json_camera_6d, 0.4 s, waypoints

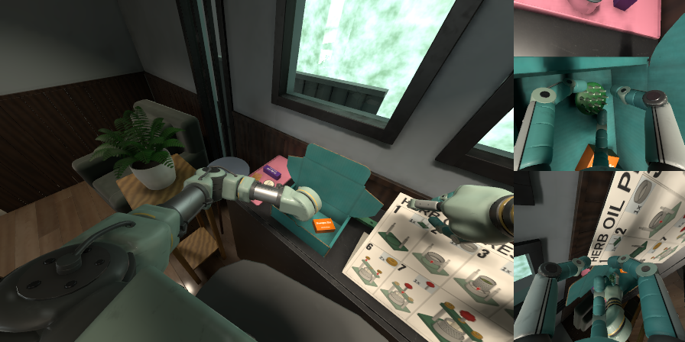R 380 85 374, 21 15 96, -69 72 4, 30, tips 0 -23 147, 20 11 146, -20 11 146. L 165 134 705, 15 18 97, 20 -97 15, 45, tips 0 27 145, 31 -11 145, -30 -12 146. Base. Head 27 42. Camera 607, 0 -74 -68
{"right": {"position": [0.380, 0.085, 0.374], "rotation": [0.691, 0.675, -0.260, -0.691, 0.722, 0.036], "gripper": 0.030, "thumb": [0.000, -0.023, 0.147], "index": [0.020, 0.011, 0.146], "middle": [-0.020, 0.011, 0.146]}, "left": {"position": [0.165, 0.134, 0.705], "rotation": [-0.969, -0.167, 0.184, 0.196, -0.969, 0.149], "gripper": 0.045, "thumb": [0.000, 0.027, 0.145], "index": [0.031, -0.011, 0.145], "middle": [-0.030, -0.012, 0.146]}, "base": [0.000, 0.000, 0.000], "head": [0.478, 0.739]}

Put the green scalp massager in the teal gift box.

{"right": {"position": [0.380, 0.085, 0.375], "rotation": [0.691, 0.674, -0.261, -0.691, 0.722, 0.035], "gripper": 0.030, "thumb": [0.000, -0.023, 0.146], "index": [0.020, 0.012, 0.146], "middle": [-0.020, 0.011, 0.146]}, "left": {"position": [0.165, 0.121, 0.698], "rotation": [-0.969, -0.164, 0.185, 0.193, -0.970, 0.149], "gripper": 0.074, "thumb": [0.000, 0.044, 0.147], "index": [0.040, -0.024, 0.147], "middle": [-0.040, -0.024, 0.146]}, "base": [0.000, 0.000, 0.000], "head": [0.478, 0.739]}
